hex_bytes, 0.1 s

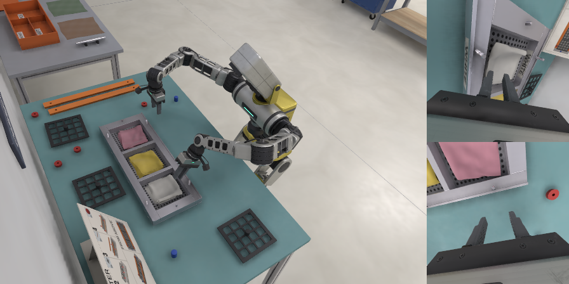R -186 1145 1282, 0 100 0, -55 0 84, 48. L -45 1195 895, -47 83 -30, -70 -56 -45, 21. Base. Camera 1267, 7 73 68, 100 -9 0

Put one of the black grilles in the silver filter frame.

8008008008008008008F78008127C18258027FDC7A800800800
